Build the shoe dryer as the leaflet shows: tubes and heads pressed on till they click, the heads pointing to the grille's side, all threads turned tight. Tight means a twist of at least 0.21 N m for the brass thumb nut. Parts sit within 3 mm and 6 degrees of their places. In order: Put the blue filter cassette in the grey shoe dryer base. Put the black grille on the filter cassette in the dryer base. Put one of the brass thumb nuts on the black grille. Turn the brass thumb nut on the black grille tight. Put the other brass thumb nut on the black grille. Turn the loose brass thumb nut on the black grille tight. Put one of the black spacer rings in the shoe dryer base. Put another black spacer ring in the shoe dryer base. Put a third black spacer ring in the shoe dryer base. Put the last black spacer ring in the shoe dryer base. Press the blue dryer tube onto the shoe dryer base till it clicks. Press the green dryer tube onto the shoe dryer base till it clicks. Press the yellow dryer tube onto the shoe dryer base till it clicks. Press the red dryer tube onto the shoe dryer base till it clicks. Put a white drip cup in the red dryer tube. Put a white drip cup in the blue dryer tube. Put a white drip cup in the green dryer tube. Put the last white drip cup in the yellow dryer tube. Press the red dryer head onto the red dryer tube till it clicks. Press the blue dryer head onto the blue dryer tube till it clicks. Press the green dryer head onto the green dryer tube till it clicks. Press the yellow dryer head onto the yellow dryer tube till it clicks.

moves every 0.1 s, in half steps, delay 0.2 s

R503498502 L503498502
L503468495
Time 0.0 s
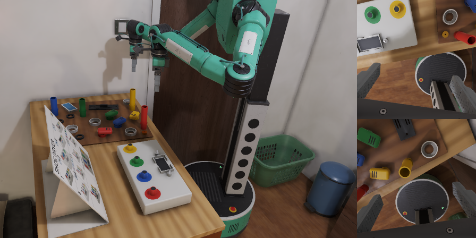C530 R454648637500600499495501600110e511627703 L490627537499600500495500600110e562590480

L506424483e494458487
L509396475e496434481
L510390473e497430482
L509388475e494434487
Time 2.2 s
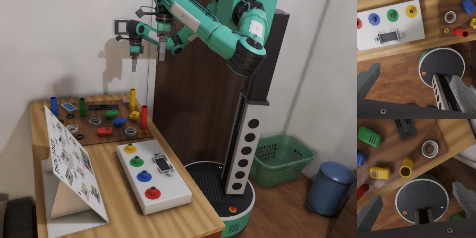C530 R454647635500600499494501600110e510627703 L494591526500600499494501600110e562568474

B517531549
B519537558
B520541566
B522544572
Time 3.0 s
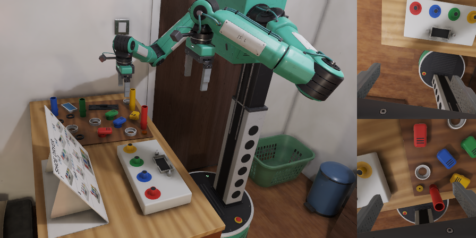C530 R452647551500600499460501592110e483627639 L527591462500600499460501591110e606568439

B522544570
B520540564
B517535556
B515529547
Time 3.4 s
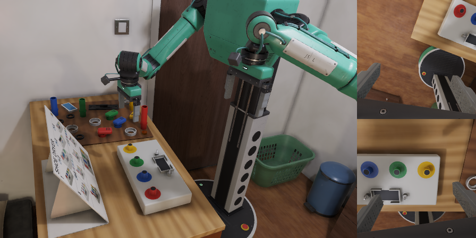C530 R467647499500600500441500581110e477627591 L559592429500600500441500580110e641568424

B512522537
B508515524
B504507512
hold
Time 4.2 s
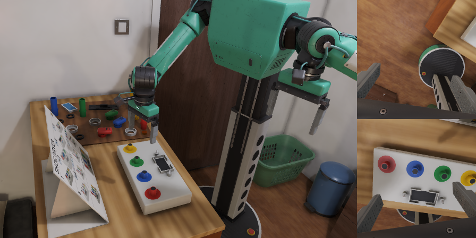C530 R481647469500600499430501571110e479627556 L583591413500600499430501571110e669568418

hold
hold
hold
R500498504
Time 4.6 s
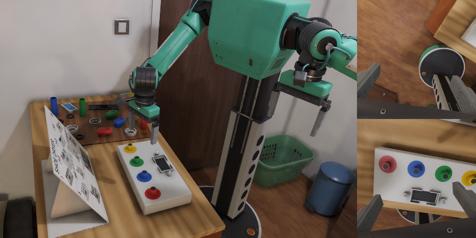C530 R482647468500600500430500571110e480627555 L583592412500600500430500571110e670568418

R499494502500496500500 L501498503
R493488500499490502500e483484497
R484478499498482503500e465470499
R475468498497474505500e451456500
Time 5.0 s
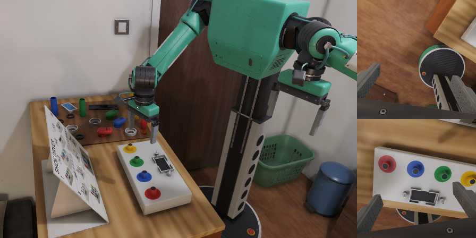C530 R482647468500600500429500571110e479627555 L583592412500600499430501571110e669568418

R466458502497466505500e441444503
R461452506500460504500e433430505
R455446512502456504500e427416511
R451442519504454505500e426406517
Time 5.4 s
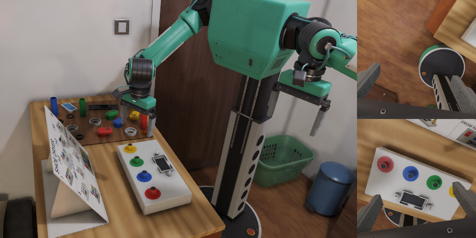C530 R475639468496600497415498553110e469618556 L583592412500600499430500571110e670568418

R446440525503454502500e427400525
R443438535504458500500e433396531
R441438541506462499500e442394537
R444440545507466497500e452398539
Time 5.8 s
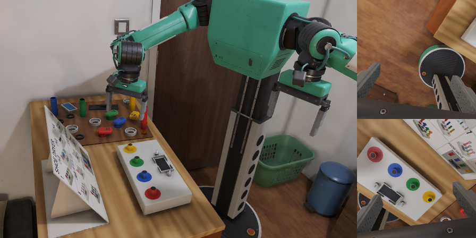C530 R464627471494600498402495521110e453598561 L583592412500600499430500571110e670568418

R450442546505470496500e461404544
R455446545503474495500e470416545
R462452542501480494500e478430538
R469460537501484494500e485444535
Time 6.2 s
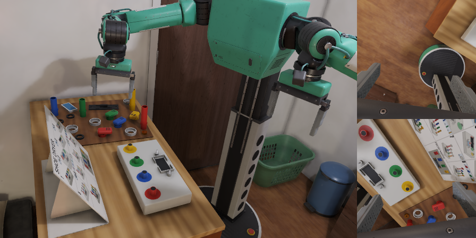C530 R452614481496600500400496496110e442576570 L583592412500600499430500571110e670568418

R479470529500488496500e490456527
R487480520500494496500e495474516
Re499490502
R500496504500500500500
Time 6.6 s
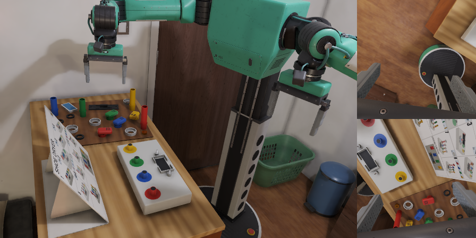C530 R446606487500600500401500485110e438563579 L583592412500600499430501571110e670568418

R501498503
hold
hold
R501502503 L501500506
R501510503e500512496 L500508504e495514497
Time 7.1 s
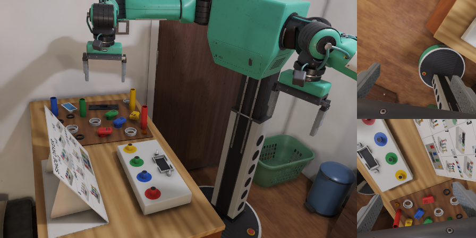C530 R446606488500600501401500484110e438561580 L583592412500600499430500571110e670568418

R501520503e500524496 L501518503e492526497
R501528503e500534496 L501528503e492536497
R501536503e500540496 L501538503e495540497
R501548503e500546496 L501546503e497546498
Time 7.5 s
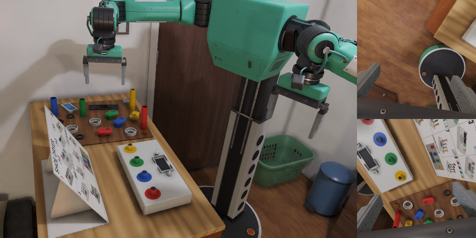C530 R446609488500600501401500484110e438564580 L583595412500600499430500571110e670571418

R501554503e502550497 L501552503e498550499
R501548503e502548497 L501548503e498550499
R501540503e500544496 L501540503e494544499
R500534504e500538496 L501534503e495540497
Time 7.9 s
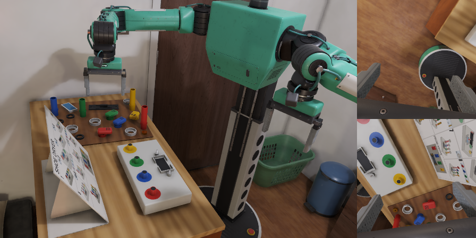C530 R446620488500600501401500484110e438573580 L583606412500600499430500571110e670580419

R500536504e499540497 L502536504e495542497
R501542503e500546496 L502542504e495548497
R501544503e500546496 L501544503e494548499
R501540503e500542496 L499540502e492544497
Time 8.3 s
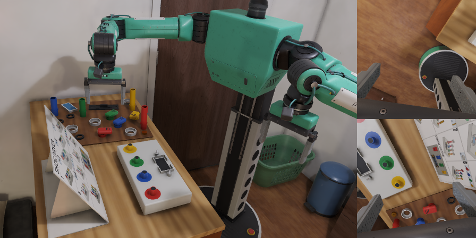C530 R446628488500600501401500484110e438582580 L583614412500600499430500571110e670589419

R501534503e500538496 L501534503e493542496
R501538503e500542496 L501538503e495544497
R501544503e500548496 L501544503e495548497
R501546503e500548496 L501544503e494550499
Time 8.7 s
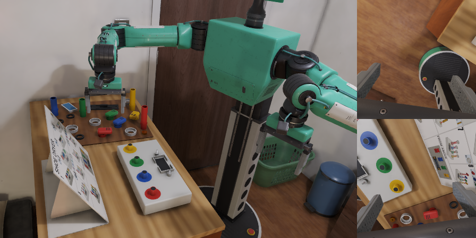C530 R446638488500600501401500484110e438592580 L583624412500600499430501571110e670598419

R501540503e500544496 L500540504e494546499
R501534503e500536496 L501534503e495538497
R501536503e499538497 L501534503e495542497
R501540503e499544497 L502538504e495548497
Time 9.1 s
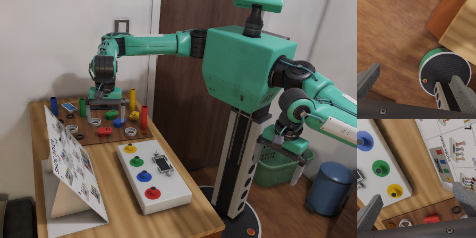C530 R446648488500600501401500484110e438601580 L583634412500600499430501571110e670608419

R501538503e500544496 L501538503e492548497
R501530503e500538496 L501530503e490542496
R501518503e500526496 L501518503e493530496
hold
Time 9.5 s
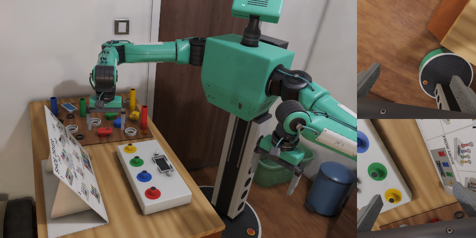C530 R446656488500600501401500484110e438610580 L583642412500600499430501571110e670617419

hold
hold
R501502503
R501502503
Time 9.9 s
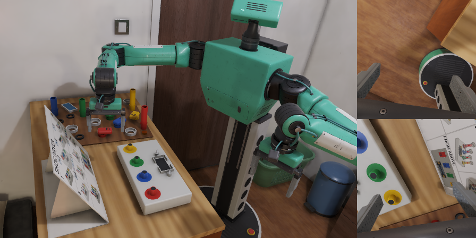C530 R446657488500600501401500484110e438613580 L583643412500600499430500571110e670620418

R500500504
R493488515500498500500
R484474530498496499464
R469482554498492499500
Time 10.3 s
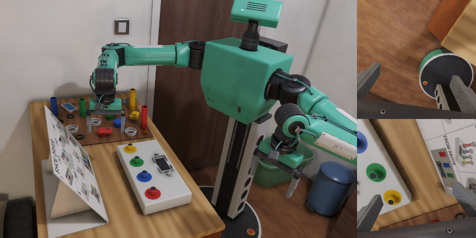C530 R446658488500600501401500484110e438613580 L583644412500600499430500571110e670620418

R454502577500488500500 L500498504
R445516591500488500500
R443518594500488500500
R444518593500486500500e505500586
